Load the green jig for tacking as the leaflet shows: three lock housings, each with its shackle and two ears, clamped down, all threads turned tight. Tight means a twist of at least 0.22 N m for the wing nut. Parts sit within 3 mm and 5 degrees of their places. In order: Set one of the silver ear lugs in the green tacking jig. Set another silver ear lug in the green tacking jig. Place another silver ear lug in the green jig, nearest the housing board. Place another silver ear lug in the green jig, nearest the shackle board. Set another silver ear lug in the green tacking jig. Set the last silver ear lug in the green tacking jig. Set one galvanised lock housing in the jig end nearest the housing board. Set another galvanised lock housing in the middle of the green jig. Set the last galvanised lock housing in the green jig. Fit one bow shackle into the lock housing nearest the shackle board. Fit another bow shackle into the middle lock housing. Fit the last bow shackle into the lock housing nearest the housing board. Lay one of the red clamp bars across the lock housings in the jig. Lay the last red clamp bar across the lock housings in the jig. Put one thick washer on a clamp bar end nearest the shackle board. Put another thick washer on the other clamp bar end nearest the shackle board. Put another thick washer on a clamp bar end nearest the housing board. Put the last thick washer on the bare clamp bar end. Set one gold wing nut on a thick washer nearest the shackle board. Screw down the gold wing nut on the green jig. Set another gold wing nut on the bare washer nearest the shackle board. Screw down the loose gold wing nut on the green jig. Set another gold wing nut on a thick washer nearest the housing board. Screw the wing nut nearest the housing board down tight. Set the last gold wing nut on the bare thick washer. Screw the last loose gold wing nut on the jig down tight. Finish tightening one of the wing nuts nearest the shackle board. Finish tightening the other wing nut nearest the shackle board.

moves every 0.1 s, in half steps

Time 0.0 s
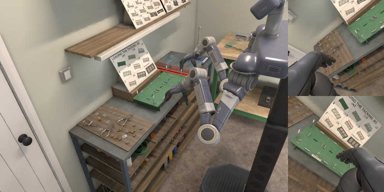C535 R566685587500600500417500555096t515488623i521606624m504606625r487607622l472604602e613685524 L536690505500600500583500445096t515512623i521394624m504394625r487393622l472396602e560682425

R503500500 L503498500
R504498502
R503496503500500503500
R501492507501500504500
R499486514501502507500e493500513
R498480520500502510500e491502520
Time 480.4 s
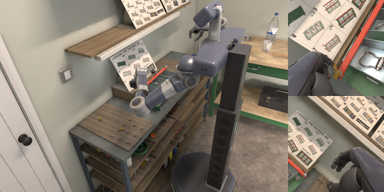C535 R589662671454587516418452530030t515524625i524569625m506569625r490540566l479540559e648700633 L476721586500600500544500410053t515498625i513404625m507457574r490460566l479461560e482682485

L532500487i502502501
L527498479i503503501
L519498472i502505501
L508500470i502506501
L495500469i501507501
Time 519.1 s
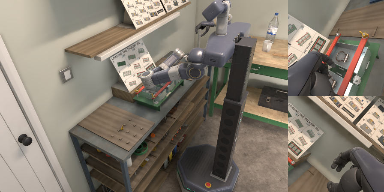C535 R606661692455587517418452530030t515524625i524569625m506569625r490540566l479540559e665700654 L543712625500600500534500406051t515498624i515408625m507457574r490460566l479461559e496676546

L480484475
L460482455500494500500
L447486435500490500500e487498419
L436490423497484500500e489496405
L429494418496478498500e497498399
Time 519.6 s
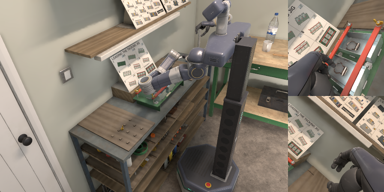C535 R606661693454587517418452530030t515524625i524569625m506569625r490540566l479540559e665700654 L529709610500600499543499410051t515498624i515408625m507457574r490460566l479461559e494675528

L429496418496474498500e506502398
L429498418496470498500e514504399
L429502418496466498500e522502403
L428504419496464498500e528502409
L428506419496464498500e535504414
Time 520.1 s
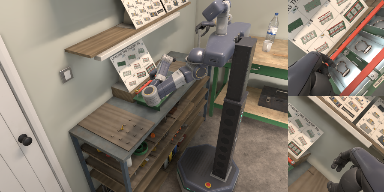C535 R606662693454587517418452530030t515524625i524569625m506569625r490540566l479540559e665700654 L510709588504600497568495427051t515498624i515408625m507457574r490460566l479461559e498676501

L428506419496462498500e538504422
L429508418495460496500e541504429
L429510418497458495500e543502436
L428514419497458495500
L428516419498458497500
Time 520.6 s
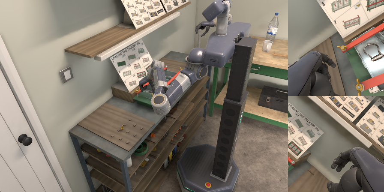C535 R606662693454587517418452530030t515524625i524569625m506569625r490540566l479540559e665700654 L492712569509600496588490454051t515498624i515408625m507457574r490460566l479461559e510678482

L431518419498460497500e540506459
L431520419498460497500e535502466
L431524419498462497500e532504472
L432528421498464497500e528506480
L433534423499466496500e526508484
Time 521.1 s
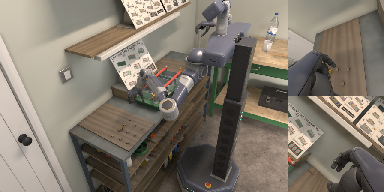C535 R606661693454587517418452530030t515524625i524569625m506569625r490540566l479540559e665700654 L471719545515599499599485492051t515498624i515408625m507457574r490460566l479461559e520680473

L434540424500468497500e524512488
L438548426499472498500e519512492
L441556431499476498500
L453564445499482498500
L466568458500488500500
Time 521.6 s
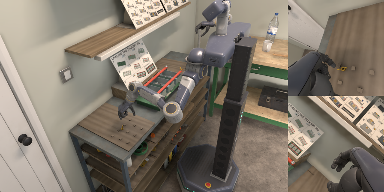C535 R606661692455587517418452530030t515524625i524569625m506569625r490540566l479540559e665700654 L456733529518598502597482514051t515498624i515408625m507457574r490460566l479461559e525684471

L481558477
L492544489
L499524496e501504502
L502506499500498500500
hold
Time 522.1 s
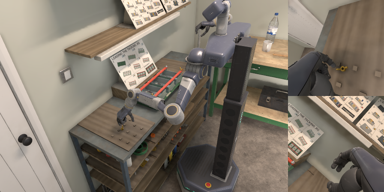C535 R606662692455587517418452530030t515524625i524569625m506569625r490540566l479540559e665700654 L453743525517598503597482516051t515498624i515408625m507457574r490460566l479461559e527688472

hold
hold
hold
L503500500
L504500502
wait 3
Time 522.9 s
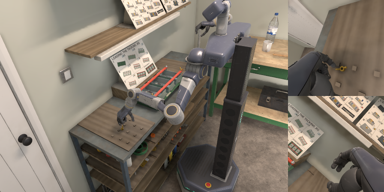C535 R606661693455587517418452530030t515524625i524569625m506569625r490540566l479540559e665700654 L454743526517598503597482517051t515498624i515408625m507457574r490460566l479461559e527688472

L505510504
L509520509
L509528509
L505532504
L503528500
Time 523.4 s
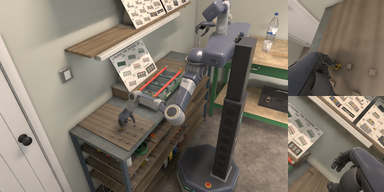C535 R606662693455587517418452530030t515524625i524569625m506569625r490540566l479540559e665700654 L455749528518598503597482516051t515498624i515408625m507457574r490460566l479461559e528691474

L502518499
L502508499
L502502499
hold
Li500500501
hold
L508500504
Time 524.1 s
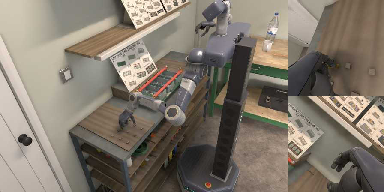C535 R606662693455587517418452530030t515524625i524569625m506569625r490540566l479540559e665700654 L455751528517598503597483516051t515498624i515409626m507457574r490460566l479461559e528692474

L515502511i500499500
L519502516
L519502516
L513502511i501503500
hold
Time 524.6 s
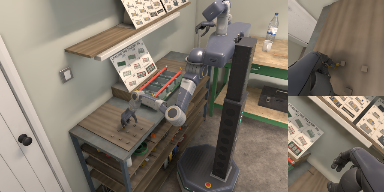C535 R606662693455587517418452530030t515524625i524569625m506569625r490540566l479540559e665700654 L458751531517599503597483517052t515498624i514406625m507457574r490460566l479461559e529694475

Li501503500
Li501503500
L503498500t500498500i500506498e498492497
L503490500t501493494i501513485e497490495
L502480499500502500500t501488486i501512483e495490493
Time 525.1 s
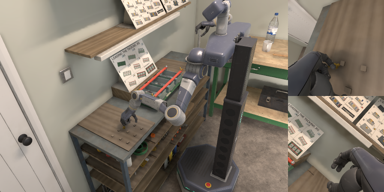C535 R606662693455587517418452530030t515524625i524569625m506569625r490540566l479540559e665700654 L459750531517598503597482516040t516493622i516419616m507457574r490460566l479461559e528692475

L498472497t501489483i501509486e495488493
L495470496500504503500t501490488i501509495e495486493
L488480496499512506500t500489494i500503499
L481492494500520510500t500492498i500505500
L477502492501528512500t500498499i500502499
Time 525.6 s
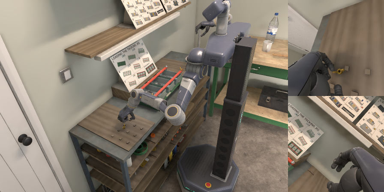C535 R606662693455587517418452530030t515524625i524569625m506569625r490540566l479540559e665700654 L455745530512599501599488505019t516477606i517428608m507457574r490460566l479461559e528690473

L477508492500534514500t501493498i502510497m500500498r500500498l500499498
L477508492502534516500t501500500i500501500m499500501r500500501l501500500
L478508493502530513500t500501500i500500501r500500501
L478510493503522510500t500502501i499497502l500500501
L481510494500516507500e498490494
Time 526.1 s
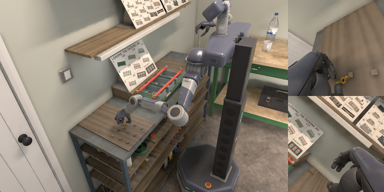C535 R606661692455587517418452530030t515524625i524569625m506569625r490540566l479540559e665700654 L449748529502600500598498480017t517476606i517431607m506457575r490460566l479461559e531689470

L490506497501508504500i500499500
L499500498
hold
hold
L502512499
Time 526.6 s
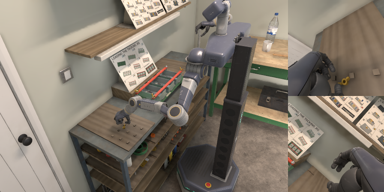C535 R606661692455587517418452530030t515524625i524569625m506569625r490540566l479540559e665700654 L447749528500600500597500476017t517476606i517430607m506457575r490460566l478461559e531688469

L502528499
L503540500
L503542500
L502536499
L502524499500500500500
